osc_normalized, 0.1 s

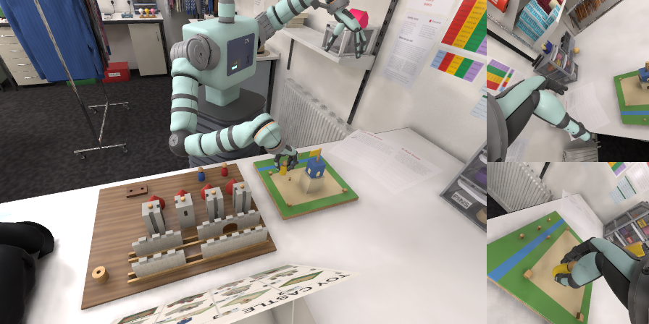R 446 -262 1033, -1 0 -100, 59 81 0, 19, tips 13 22 104, 18 52 105, 3 54 105. L 468 -6 1354, 0 0 -100, -100 0 0, 81, tips 13 10 103, 18 -89 104, 3 -90 105. Base. Camera 666 -845 1567, -42 64 -65, 82 58 4

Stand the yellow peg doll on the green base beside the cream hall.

[0.046, 0.039, -0.027, 0.000, 0.000, 0.000, 0.90, 0.000, 0.000, 0.000, 0.000, 0.000, 0.000, 0.000, 0.000, 0.000, 0.000, 0.000, 0.000, 0.000, 0.000, 0.000, -1.00, 0.000, 0.000, 0.000, 0.000, 0.000, 0.000, 0.000, 0.000, 0.000, 0.000, 0.000, 0.000]
